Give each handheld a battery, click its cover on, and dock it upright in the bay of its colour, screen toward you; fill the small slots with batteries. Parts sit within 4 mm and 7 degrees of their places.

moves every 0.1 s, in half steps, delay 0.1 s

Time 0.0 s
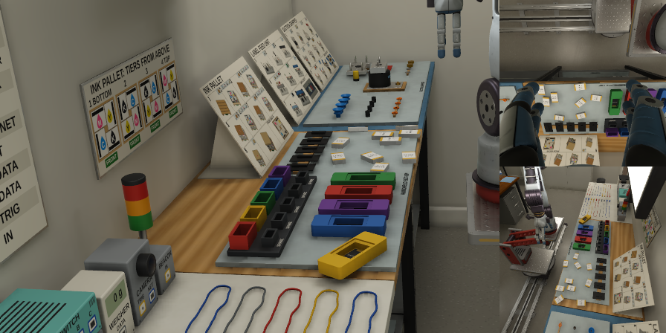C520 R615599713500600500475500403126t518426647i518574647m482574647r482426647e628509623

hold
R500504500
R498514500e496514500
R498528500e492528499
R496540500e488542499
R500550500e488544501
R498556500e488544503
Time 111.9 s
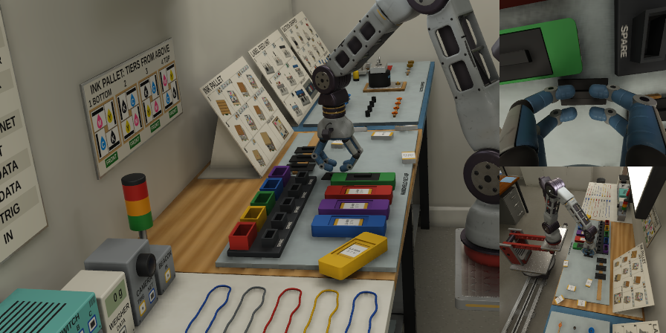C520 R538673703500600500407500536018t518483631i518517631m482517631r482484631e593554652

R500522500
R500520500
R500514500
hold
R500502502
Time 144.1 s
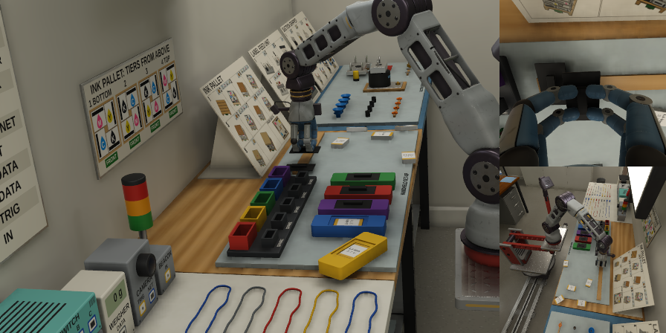C520 R520665730500600500525500597010t518486630i518512629m482513630r482487630e580564668

R519472364
R521478361
R519484360
R521488359
R521490359
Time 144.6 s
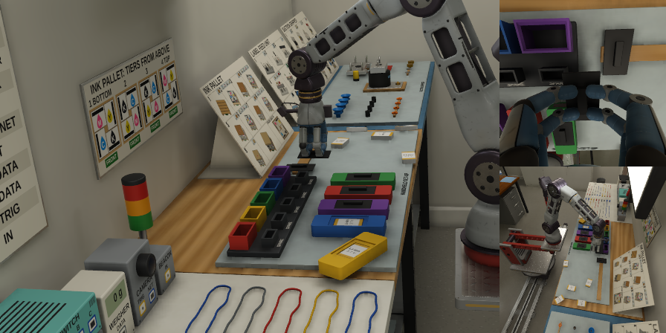C520 R525660695500600501525499597010t518486630i518512629m482513630r482487630e593552646

R521494361
R519496362
R519500360
R521500359
R521504359
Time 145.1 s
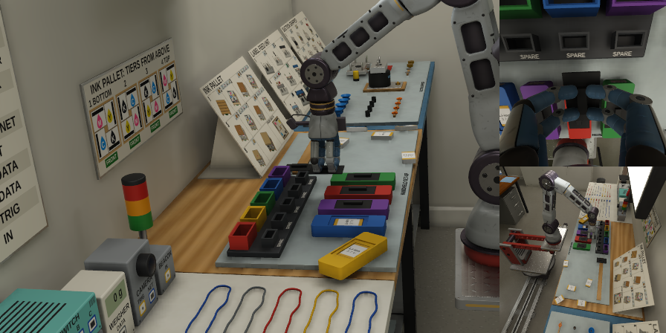C520 R530659660500600501525499597010t518486630i518512629m482513630r482487630e606548631

R519506360
R519512362
R519518366
R518524374
R512530398
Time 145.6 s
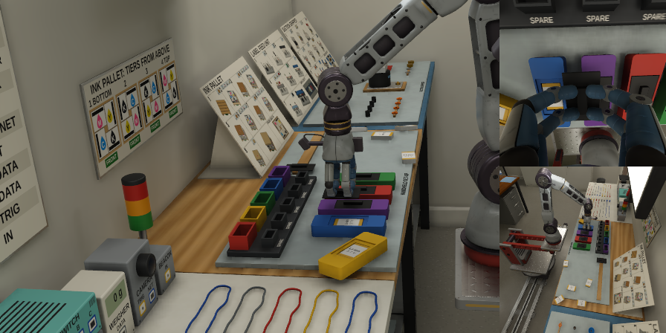C520 R535662626500600501525499597010t518486630i518512629m482513630r482487630e613547626

R507534429
R502530462
R500520484i500495498r500508495
hold
hold
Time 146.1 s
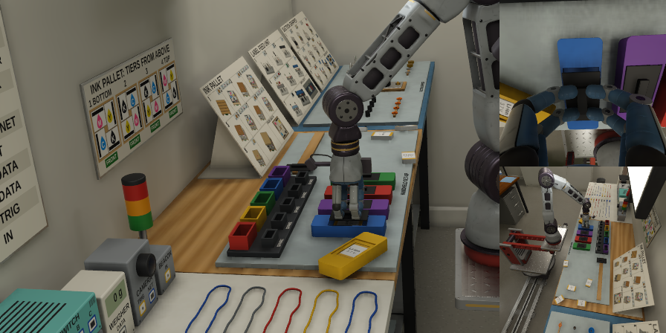C520 R536668616500600500525500597010t518486630i518512630m482513630r482487630e610547625

R500500500498500500500
hold
hold
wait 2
R498502500
R496502500500502500500
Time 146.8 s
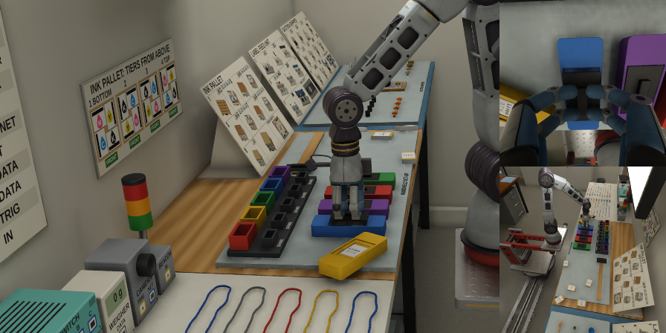C520 R536668616500600499525501597010t518486630i518512630m482513630r482487630e610547625

R496504500500504500500
R496504500
R498508498
R498508498
R500510500
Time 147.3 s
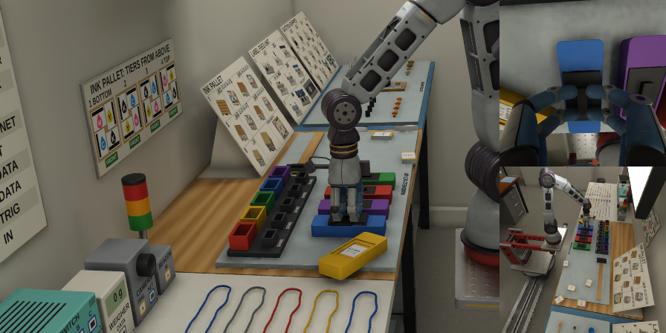C520 R535670616500600499527501596010t518486630i518512630m482513630r482487630e608547624

R500510502
R502512500
R500514500
R500516500
R500520500
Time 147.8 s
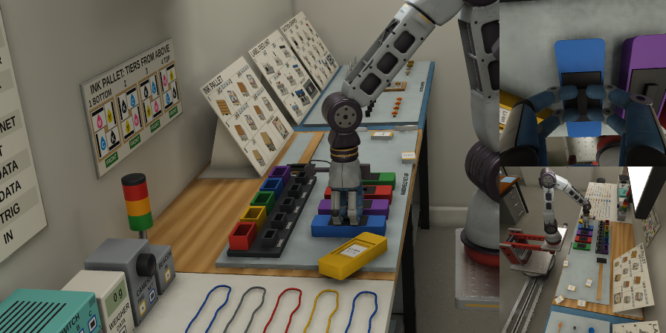C520 R535672616500600499527501596010t518486629i518512629m482513629r482487629e607547624

R500520500i500493497r500508497
hold
R500512500
R500506500
R500498500
R500492500
R500490500
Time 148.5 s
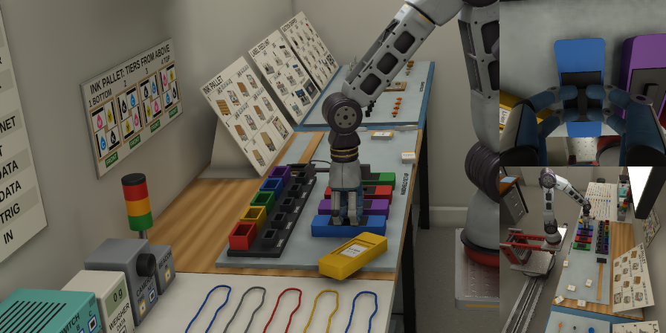C520 R535671616500600499527501596010t518486630i518512629m482513629r482487630e607548624

R500490500
Rt500504497i500494497
hold
hold
hold
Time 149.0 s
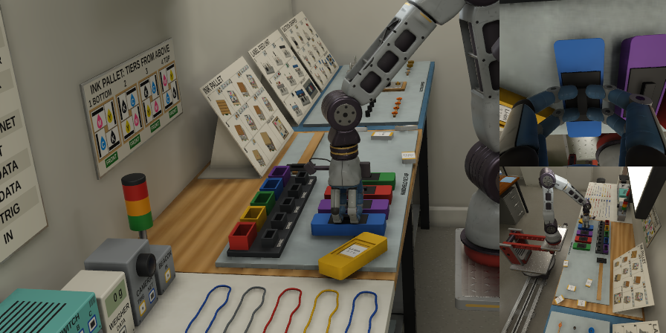C520 R535670616500600499527501596010t518486630i518512630m482513630r482487630e608547624

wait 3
R500502500
R500506500t500503499i500495498m500494498r500506497
R500506500t500501499i500498499m500498499r500502499
Rt500499500i500501500m500501500r500499500
hold
Rt500499500r500499500
Rt500499500i500501500m500501500
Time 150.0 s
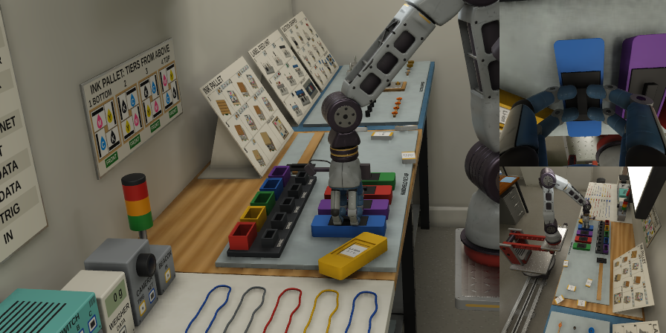C520 R535671616500600499527501596013t518484630i518514630m482515630r482485630e607547624

Rt500497500i500503500m500503500r500497500
Rt500496499i500504499m500504499r500497499
Rt500497500i500504500r500497500
Rm500502500r500498500
Rt500500501i500502501m500501501r500498501
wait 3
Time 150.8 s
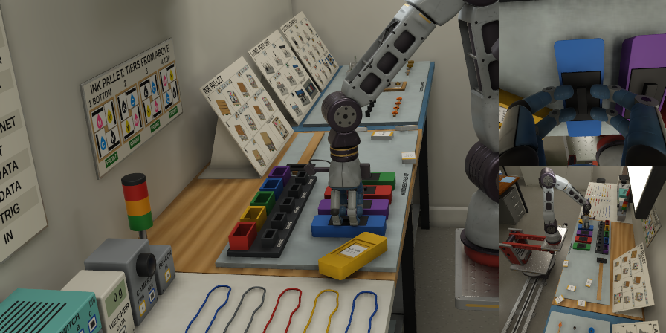C520 R535671616500600499527501596022t518481630i518518630m482519630r482481631e607547624

hold
R500486500
R498470504t500499500i500502500m500501500r500499500
R496454520
R490448547
R482452584m500501500
R475464615
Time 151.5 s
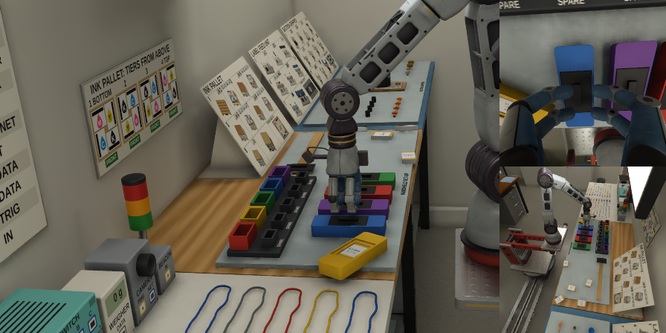C520 R534662622500600499527501596024t518480630i518520630m482519630r482480631e613547626

R472478631502498498500
R471484637
R471490639502498500500
R471494639
R471498639
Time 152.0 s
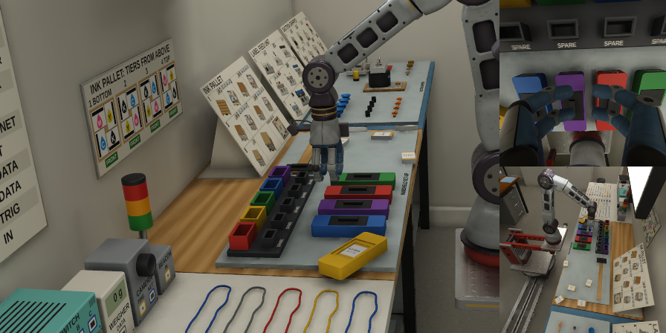C520 R527657656500600499526501597025t518480630i518520630m482520630r482480631e604548632

R469502640502498500500
R469506642
R469510640
R471514639
R471518637502498500500
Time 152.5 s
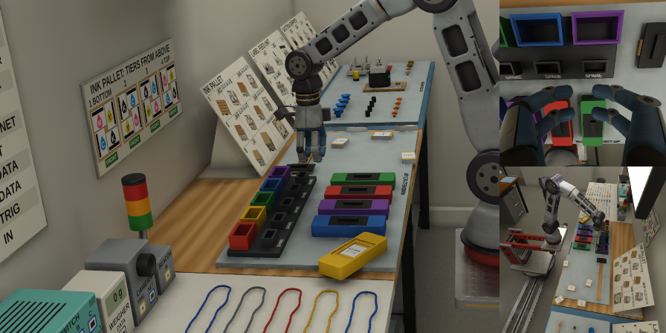C520 R520658690500600499525501597025t518480630i518520630m482520630r482480631e590554647

R473524633
R474532625
R479538598
R486540566
R491532533
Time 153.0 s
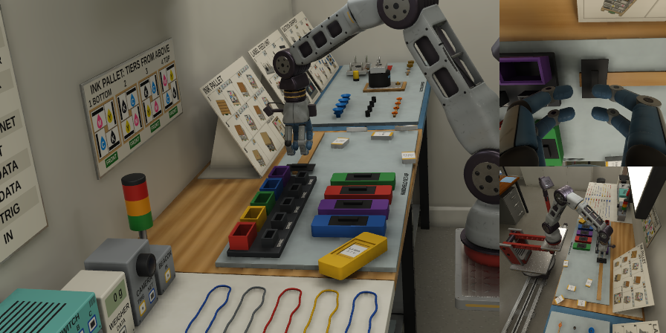C520 R514665720501600499524501597025t518480630i518520630m482520630r482480631e578564664

R495522513
R498510502
hold
hold
hold
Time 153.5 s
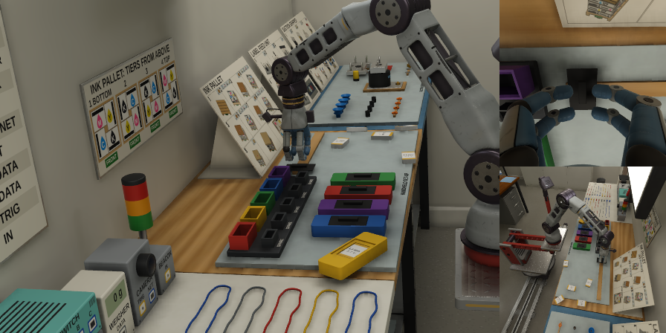C520 R513669723500600500524500597025t518480630i518520630m482520630r482480631e577565666

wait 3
R500506500
R500510500
R502516498
R502520498502502502500
R500522500
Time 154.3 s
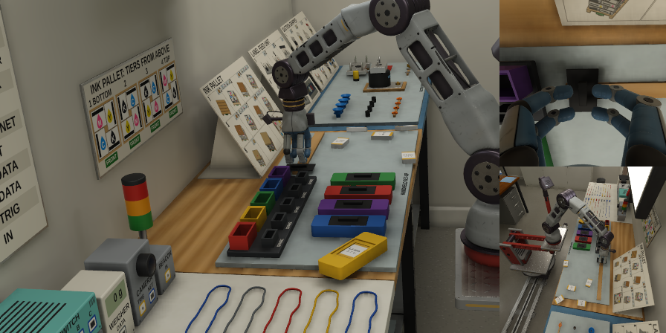C520 R513672723500600500525500597025t518480630i518520630m482520630r482480631e576565666

R500522500
R500518500
R500514500
hold
hold
